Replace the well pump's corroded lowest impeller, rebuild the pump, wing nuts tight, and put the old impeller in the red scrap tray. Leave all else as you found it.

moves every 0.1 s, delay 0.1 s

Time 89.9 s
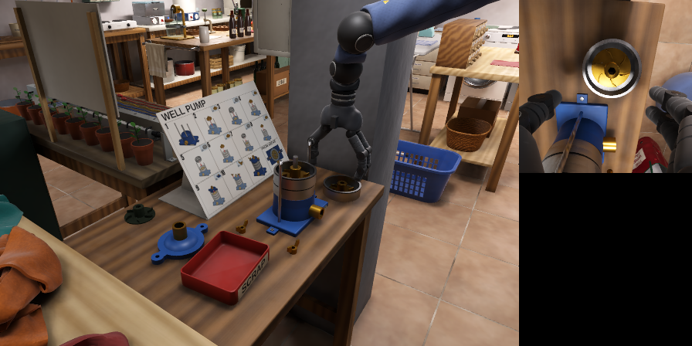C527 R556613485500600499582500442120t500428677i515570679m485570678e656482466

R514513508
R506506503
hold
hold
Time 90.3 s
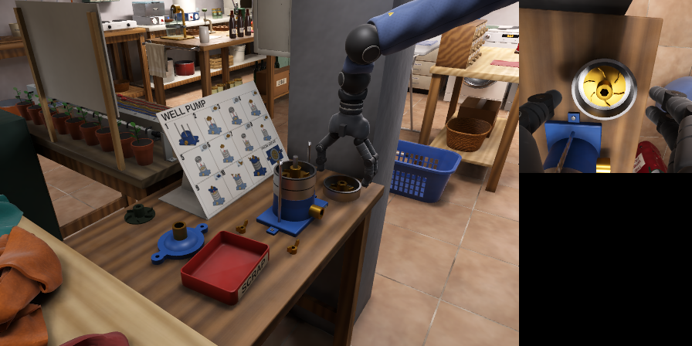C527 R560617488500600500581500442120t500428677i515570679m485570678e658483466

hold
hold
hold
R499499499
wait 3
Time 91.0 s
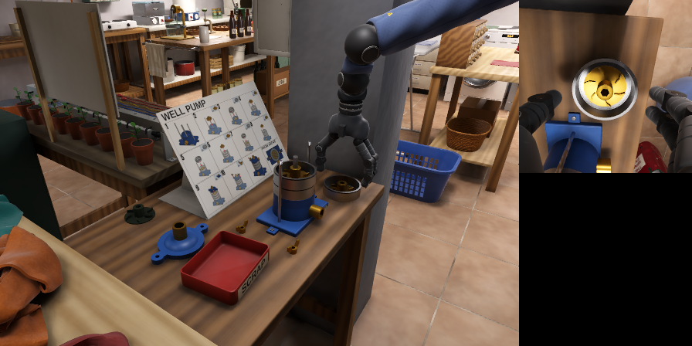C527 R560617488500600500581500442120t500428677i515570679m485570678e658483467

R501506499
R501515499
R500522499
R500523499
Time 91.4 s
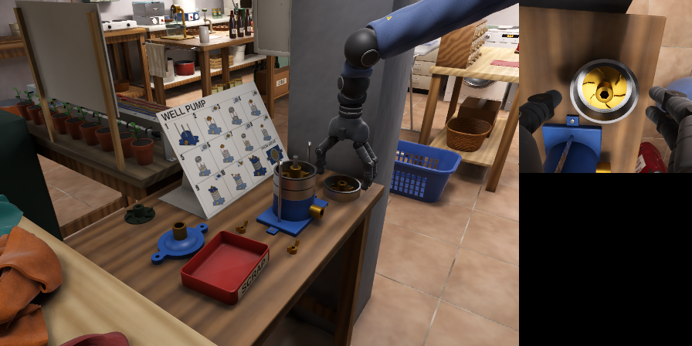C527 R560621488500600500581500442120t500428677i515570679m485570678e656486468

R500518498
R501509499
R501503499
hold
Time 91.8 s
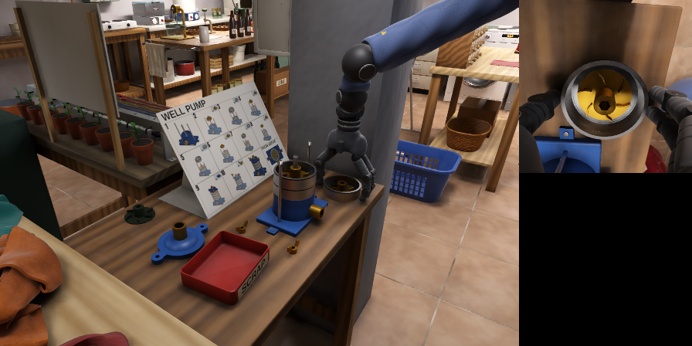C527 R560629488500600500581500442120t500428677i515570679m485570678e655488470

hold
Rt500507500i500498500m500497500
Rt500515500i500490500m500489500
Rt500513500m500489500
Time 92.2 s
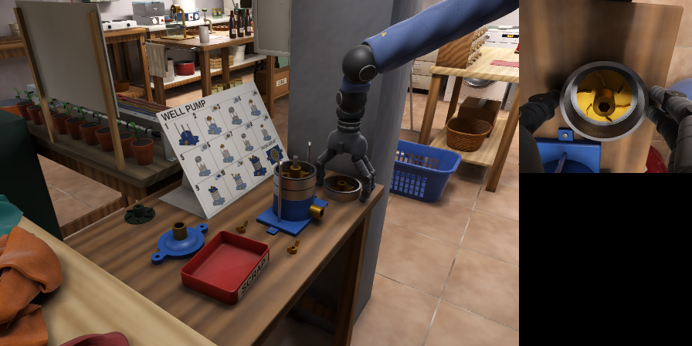C527 R560629488500600500581500442114t500432677i515569679m485568678e655488470

Rt500499500i500490500m500489500
Rt500494500i500501500m500501500
Rt500506501i500494500m500493500
Rt500521500i500485500m500484500
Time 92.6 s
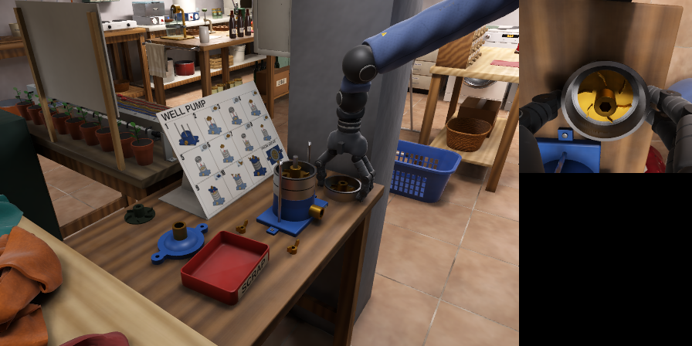C527 R560629488500600500581500442104t500435677i515561679m485560678e655488470

Rt500530498i500478499m500477499
Rt500527498i500478499
Rt500531497i500474498m500474498
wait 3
R500490499
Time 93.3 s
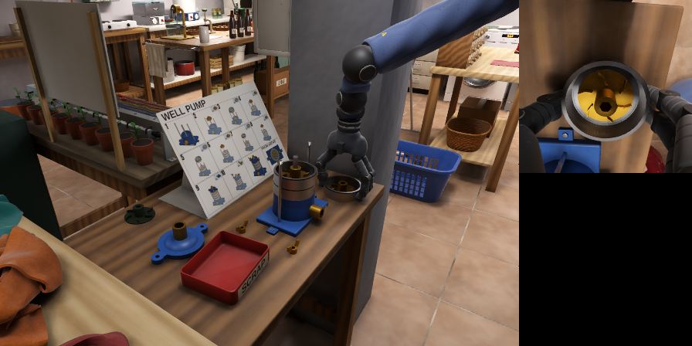C527 R560629488500600500582500442098t500438677i515559678m485558678e655488470

R500480499
R500464499
R500450498
R498444497
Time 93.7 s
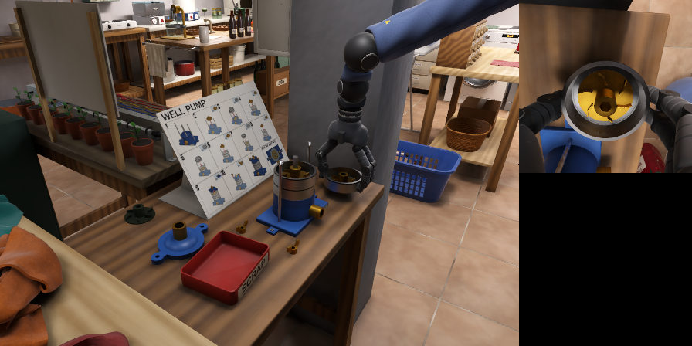C527 R560616488500600500582500442098t500438677i515559678m485558678e658482466

R496444496e504483487
R492446494e500484488
R489447492e495481487
R485448489e490480488
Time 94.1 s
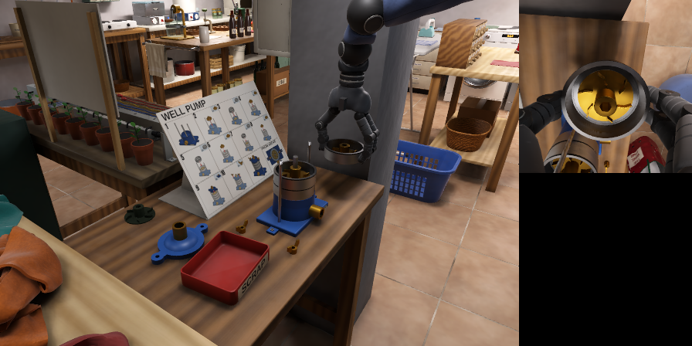C527 R556592485500600500581500442098t500438677i515559678m485558678e660473458

R480452485e484482490
R473459480e477485493
R467468476e471490496
R461481472e466496502
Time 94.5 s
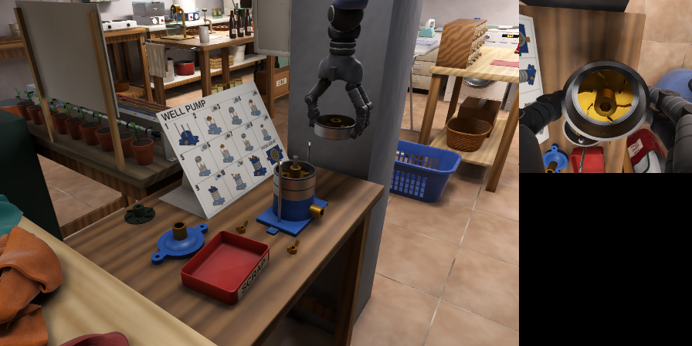C527 R547577479500600500581500442098t500438677i515559678m485558678e655467455

R459493470e462501506
R459503470e461505509
R462508472e463509510
R472507479e471509509
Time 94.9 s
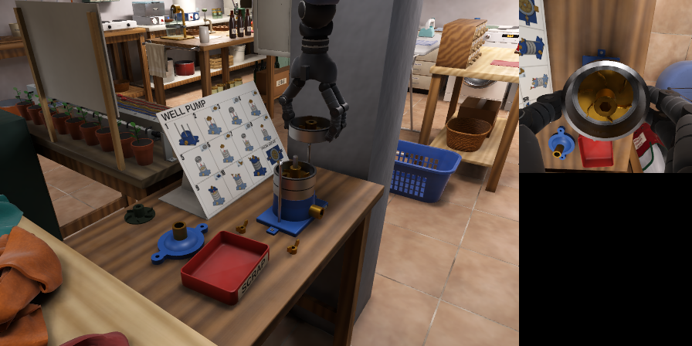C527 R527577465501600500581499442098t500438677i515559678m485558678e636466457

R483504486e482507506
R494500493e492505504
Re498504503
R501496499
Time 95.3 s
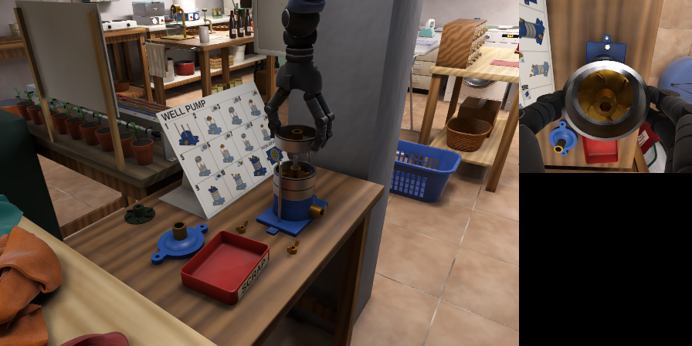C527 R522579461501600500581499442098t500438677i515559678m485558678e631467458

hold
R501498499
R501502500
R500507500
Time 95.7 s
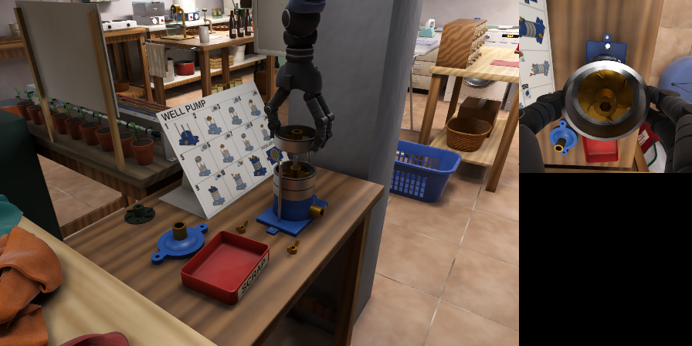C527 R522579461500600500581500442098t500438677i515559678m485558678e631468458

R500511499
R501513499
R501512499
R501510499
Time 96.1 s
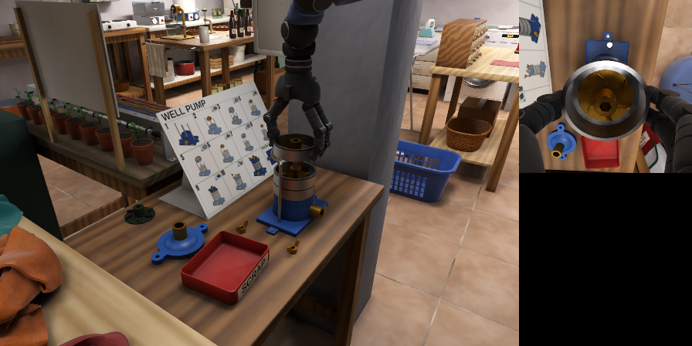C527 R522586461501600500581499442098t500438677i515559678m485558678e630471461

R501510499
R501511499
R501511499
R501510499
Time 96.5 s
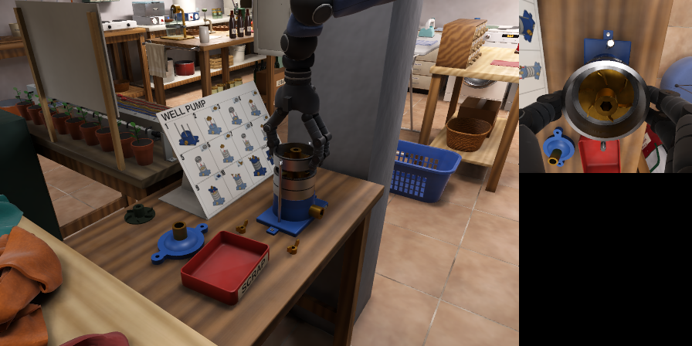C527 R522592461500600500581500442098t500438677i515559678m485558678e628475463

R502507499
R502505499
R501503499
R501502499
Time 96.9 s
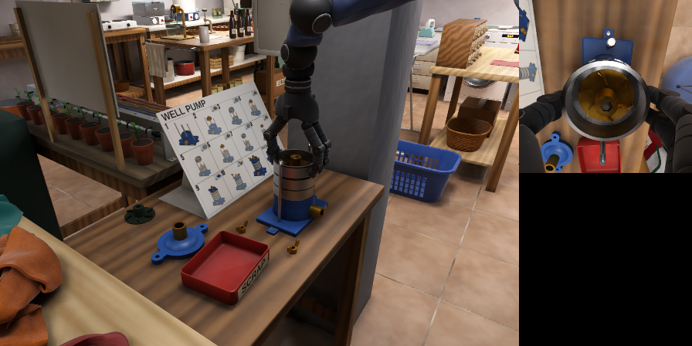C527 R522596461500600500581500442098t500438677i515559678m485558678e628476464

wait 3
R501500499t500516500i500487500m500487500
R501499499t500499500i500500501m500500501
Rt500499500i500501500m500501500
R501497500t500498500i500503500m500503500
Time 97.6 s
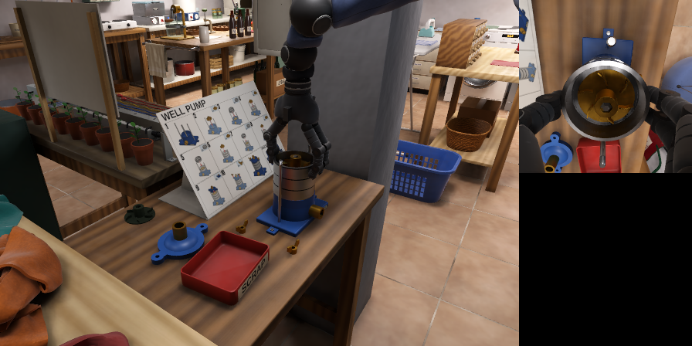C527 R522596461500600500581500442102t500436677i515561679m485560679e628477465

R501492500t500497500i500503500m500503500
R501485499t500493500i500508500m500508500
R501475499t500492500i500509500m500509500
R500467498t500508499i500497499m500496499
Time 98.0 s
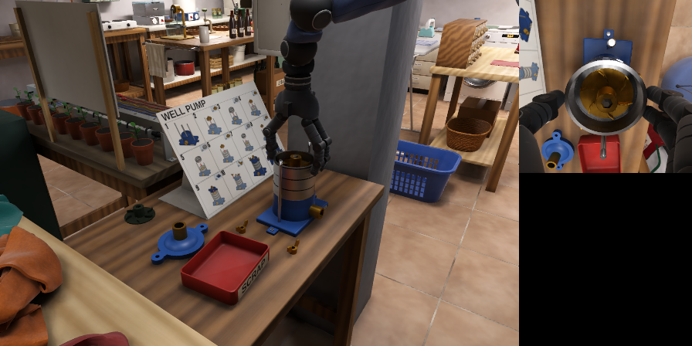C527 R522591461500600500581500442116t500429677i515568679m485567679e629474463

R493469495t500517499i500490499m500490499
R483476491t500515500m500489500
R470485485i500488500m500488500e467493492
R459491480i500488500m500488500
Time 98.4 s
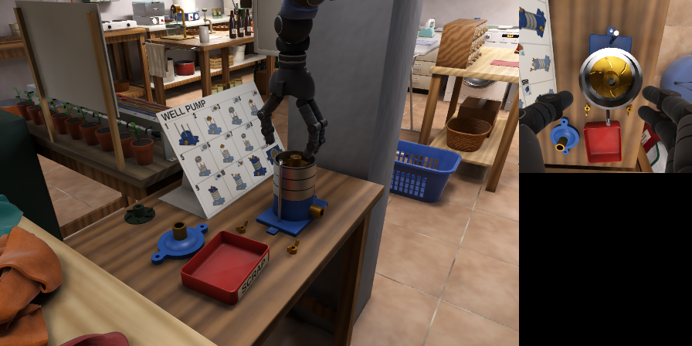C527 R516581459500600500581500442091t500445677i515559678m485557678e626470459

R455497478t500502500i500488500m500488500
R456501477t500505500i500488500m500488500
R457505477t500509500i500488500m500488500
R457508478t500511500i500488500m500488500
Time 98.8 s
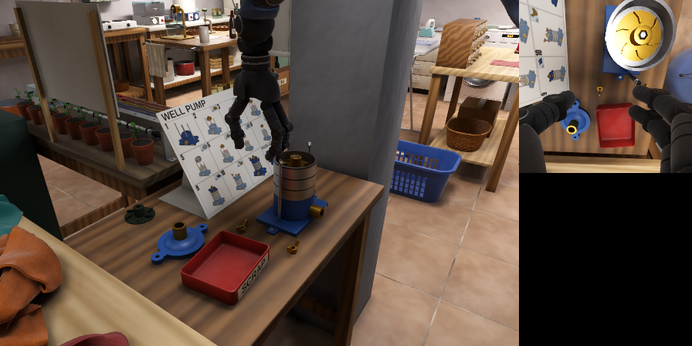C527 R496581449501600500581499442072t500448677i515544678m485542678e607468455

R457511479t500512500i500495500m500495500
R458514479t500512500i500495500m500496500
R459518479t500503499m500497499
R461522480t500510497i500488498m500489498
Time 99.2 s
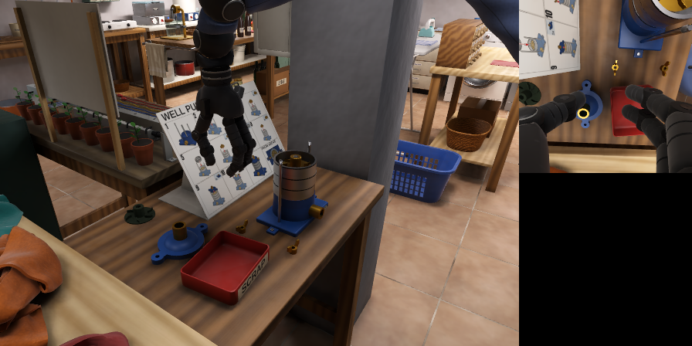C527 R477587440502600500581499442049t500463677i515535678m485534678e587470450

R463525482t500505499i500497499m500497499
R465529482t500513497i500493498m500493498
R468532484t500498501i500504501m500505501
R473532487t500496502
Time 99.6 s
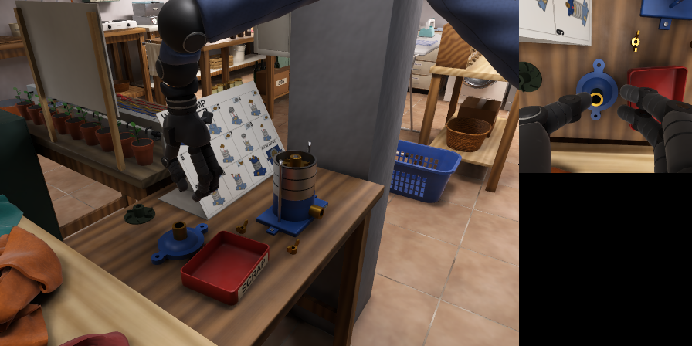C527 R459602431502600500581499442033t500472674i515528677m485527676e564477442

R482525491t500494502
R490516494m500502501
R496505497
R500500499
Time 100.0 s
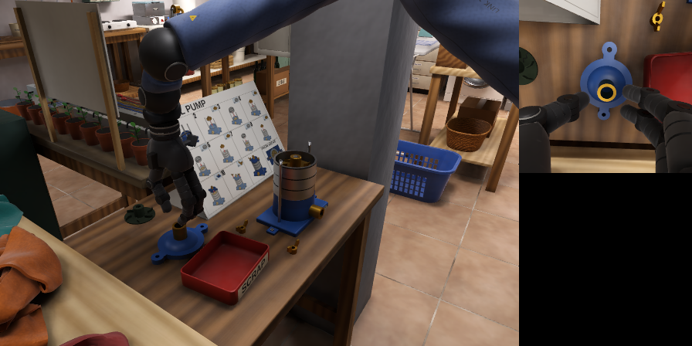C527 R453610429501600500581499442044t500466676i515532678m485533678e557482441

hold
hold
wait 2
R502498499
R503498499
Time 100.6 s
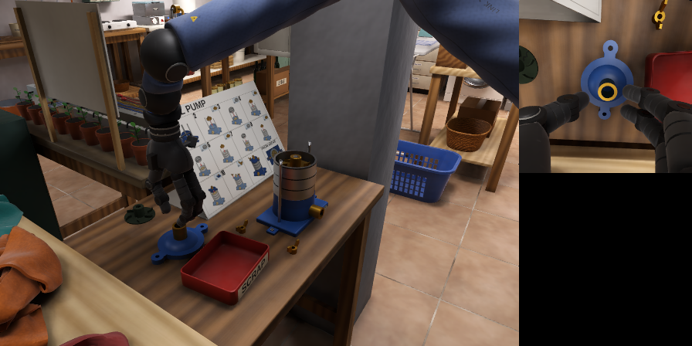C527 R453610429500600500581500442044t500466676i515532678m485533678e557482441

hold
hold
hold
R501506499500501500500
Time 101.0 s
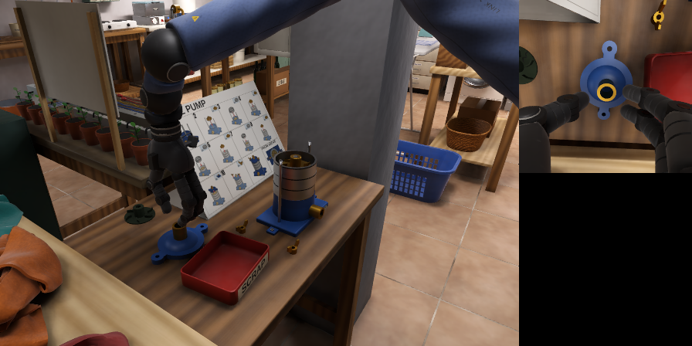C527 R453610429500600500581500442044t500466676i515532678m485533678e558482441

R501515499500502500500
R501522499
R501522499
R502516499
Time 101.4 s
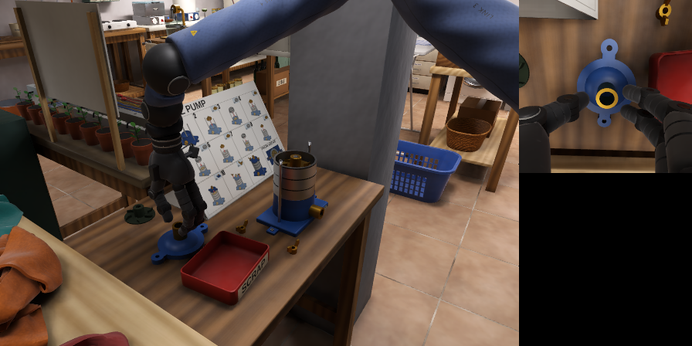C527 R453618428501600500580499441044t500466676i515532678m485533678e556485442

R501508499500500501500
R501503499
hold
hold
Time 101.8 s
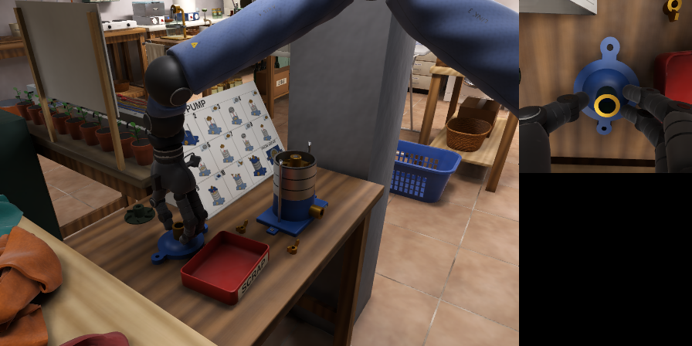C527 R453622428500600500580500441044t500466676i515532678m485533678e554488443

Rt500504500i500496500m500495500
Rt500512500i500488500m500488500
Rm500488500
Rt500512500i500488500m500488500
Rt500502499i500499499m500498499
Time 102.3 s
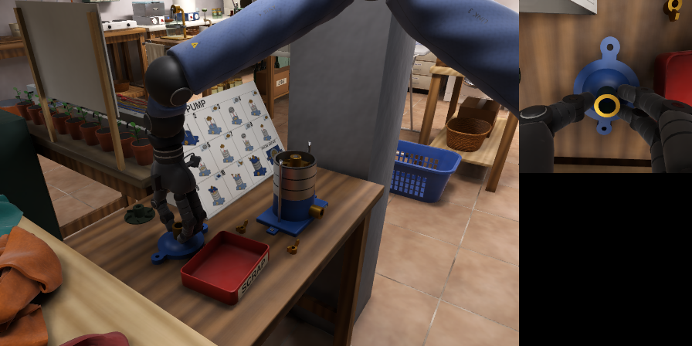C527 R453622428500600500580500441024t500476677i515523678m485522678e554488443

Rt500511495i500492497m500493497
Rt500521490i500485493m500486493
Rt500518492i500487495m500488495
Rt500519492i500486495m500487495
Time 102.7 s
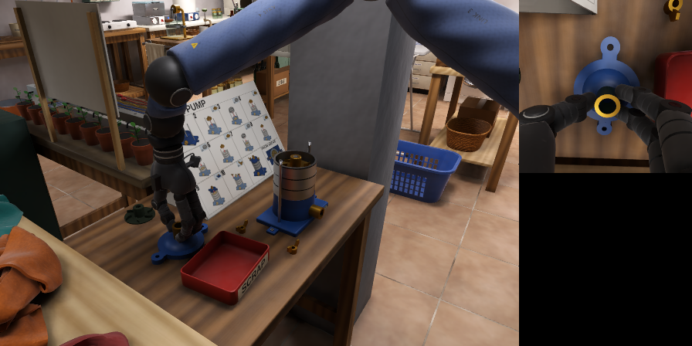C527 R453622428500600500580500441020t500478676i515521677m485520677e554488443

R502497499t500520492i500485495m500486495
Rt500523491i500483494m500484495
Rt500525489i500481493m500482493
Rt500526488i500480492m500481493
hold
R501494499
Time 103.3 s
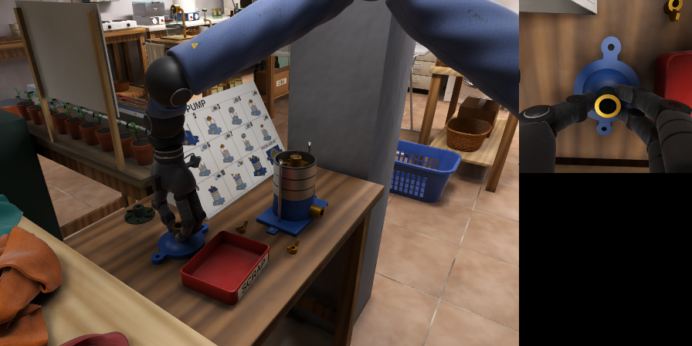C527 R453622428500600500580500441020t500478676i515521677m485519677e554488443

R502491500
R502484500
R504476501
R511467504
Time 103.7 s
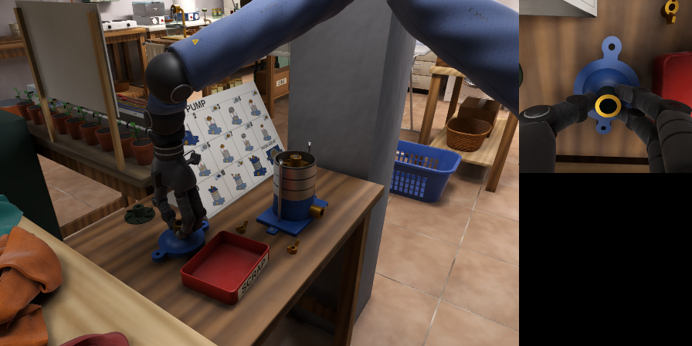C527 R454618429500600500580500441019t500478676i515521677m485519678e557486444

R520458508
R525454511
R529455512
R531458513
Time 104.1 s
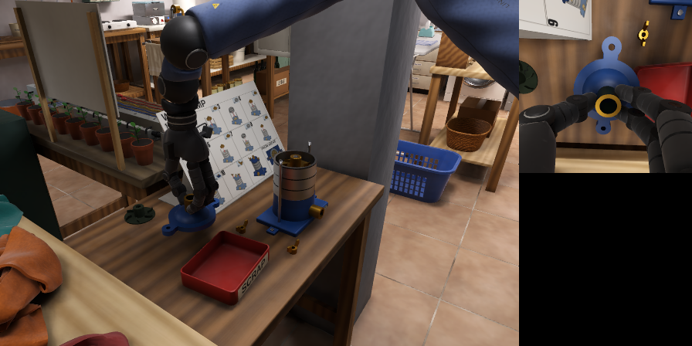C527 R464602434499600500580500440019t500479676i515521677m485519678e570478448

R532459514
R533460515
R534461515
R536461516501499499500
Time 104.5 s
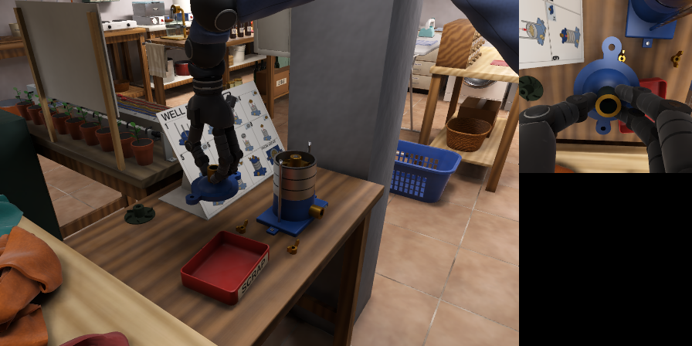C527 R478586440499600500580500441019t500479676i515521677m485519678e587472451

R536463516
R538465517
R539467518
R540470519500500499500
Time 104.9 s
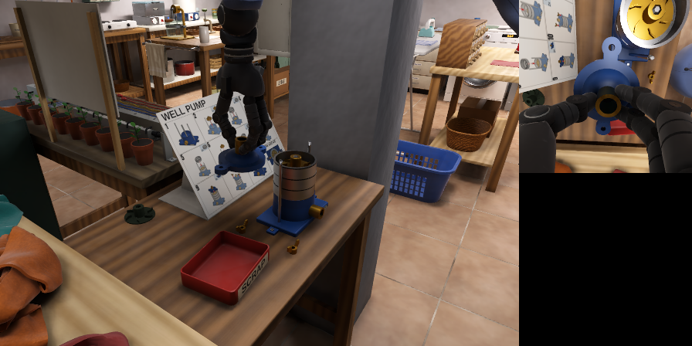C527 R493573448499600500581501441019t500479676i515521677m485519678e605466453

R542474519
R544481520
R544488520e536496501
R540498518500499499500e530501504
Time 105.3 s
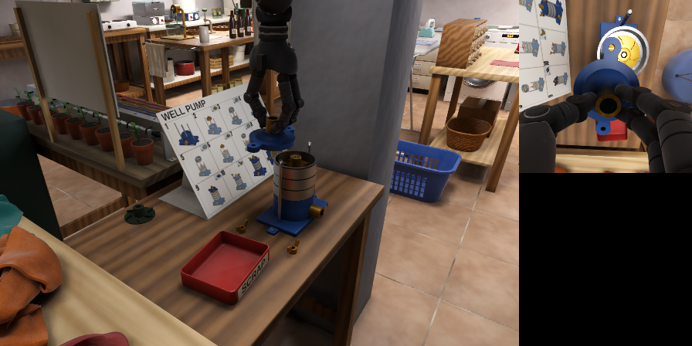C527 R512567457499600500581501441019t500479676i515521677m485519678e624464455

R532506515e522505506
R522509510e512506505
R512506504e504504503
R506500500
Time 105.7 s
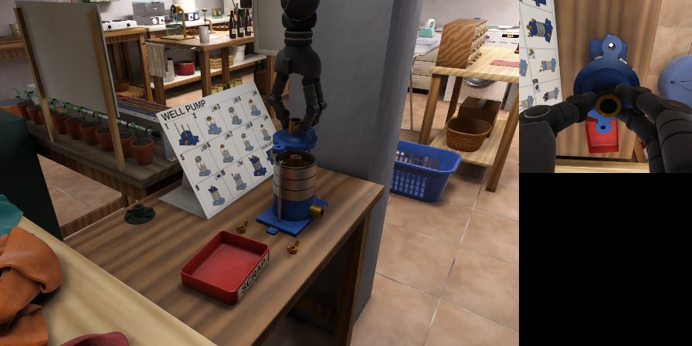C527 R521572462500600499582500442019t500479676i515521677m485519678e632467457

hold
hold
hold
R500500500499498499500
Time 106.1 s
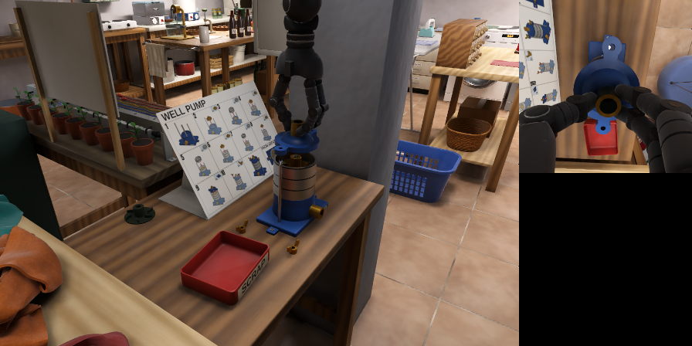C527 R522572462500600500582500442019t500479676i515521677m485519678e633466457

R499504501498497498500
R499507500
R501507499
R502506499
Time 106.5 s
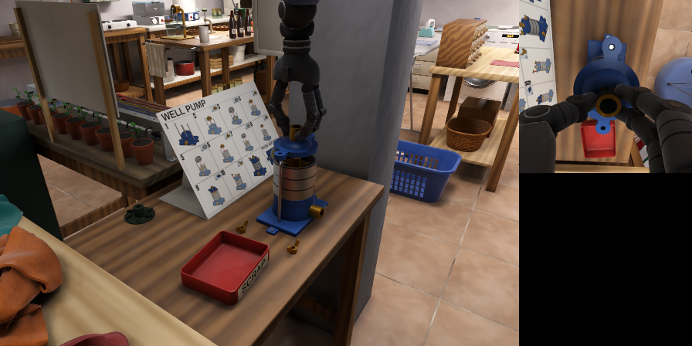C527 R521576462502600498583497444019t500479676i515521677m485519678e630468458

R502505499
R501505499
R501505499
R501504499
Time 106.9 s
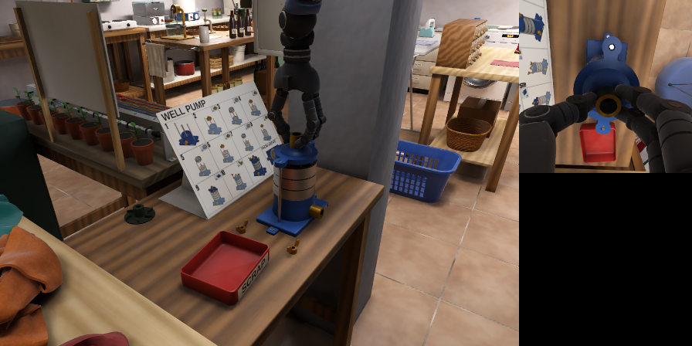C527 R521581462502600498583497444019t500479676i515521677m485519678e630471460

R501502499
R501499499
hold
hold
R502500499t500513495i500489496m500490496
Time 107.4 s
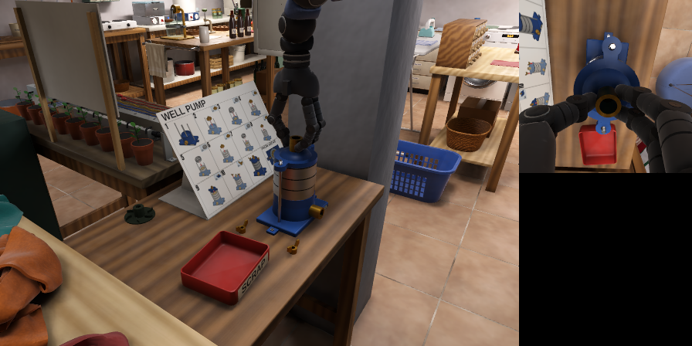C527 R521582462502600498583497444019t500479676i515521677m485519678e629471461

R502499499t500499500i500499500m500499500
R501498499t500499500i500501500m500501500
R501497499t500498500i500503500m500503500
R501491499t500497500i500504500m500504500
R501483499t500492500i500508500m500510500
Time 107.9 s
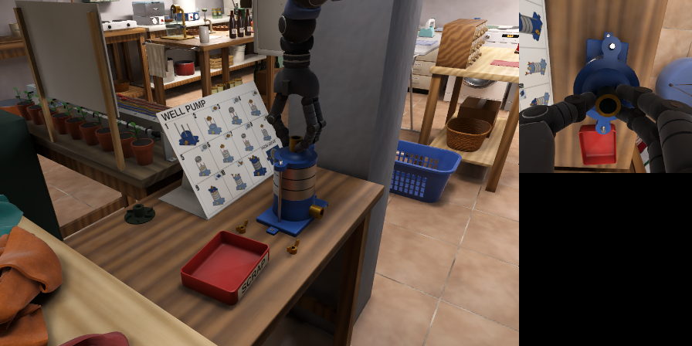C527 R521582462502600498583497444024t500476676i515524678m485522678e629471461

R501476498t500491500i500509500m500511500
R501475494t500501500i500499500m500501500
R500483482t500504500m500496500
R499494469
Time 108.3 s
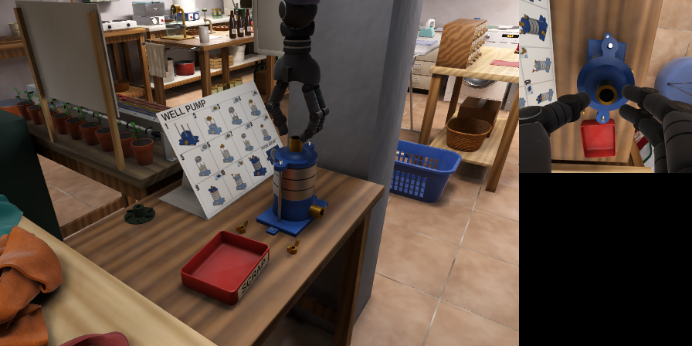C527 R521573460502600498583498444037t500470676i515529678m485529678e630467457

R498506460501501500500
R498517454
R498526454500501501500
R498531459500501501500
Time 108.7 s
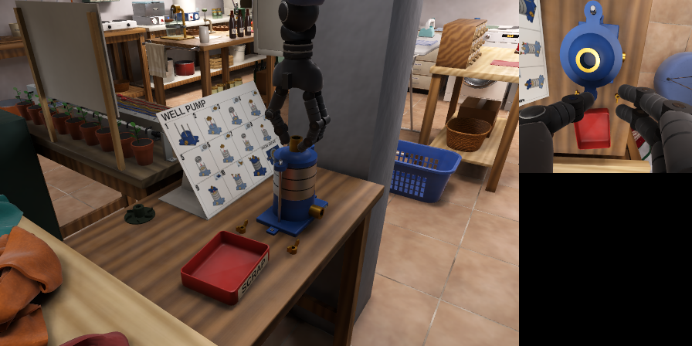C527 R520578442501600500582499443030t500473676i515526678m485526678e626470460

R498536464
R498540468
R499544474500501501500
R499546480e479526514
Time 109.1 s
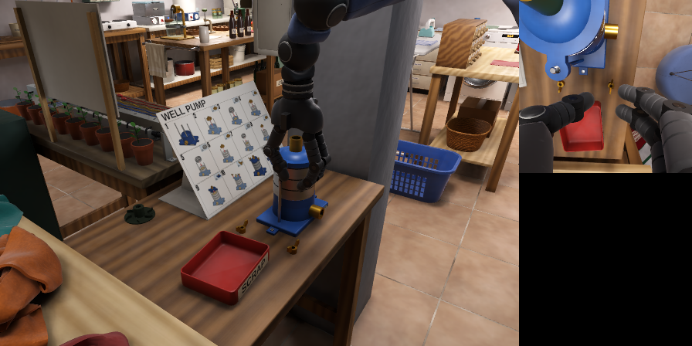C527 R519595427501600500582499443030t500473676i515526678m485526678e616479465

R501547487e480527514
R501546491e482528514
R501535496
R501521498
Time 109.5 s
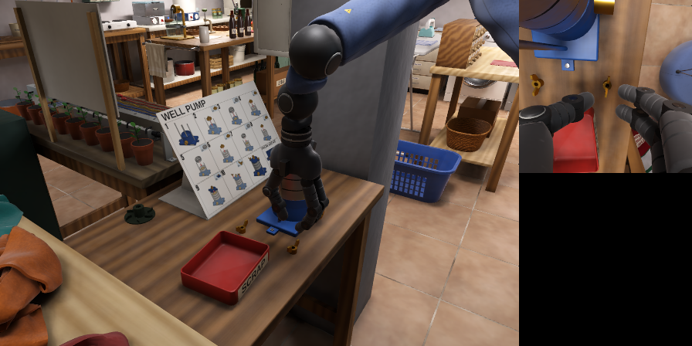C527 R518616422501600500581499442030t500473676i515526678m485526678e607489470

R501508499
hold
hold
R501503500500505500500
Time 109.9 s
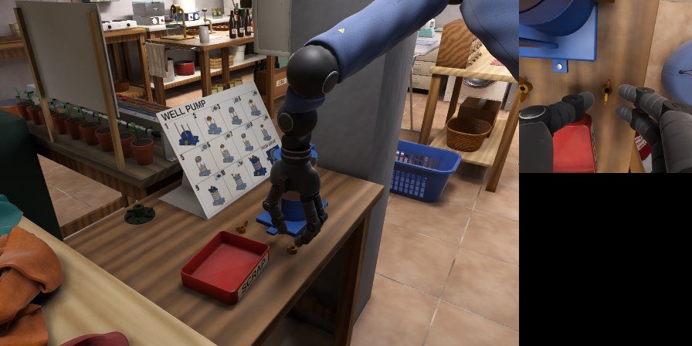C527 R518620422500600500581500442030t500473676i515526678m485526678e607491471

R501510500500510500500
R501517500500507500500
R501521499500503501500
R501516499
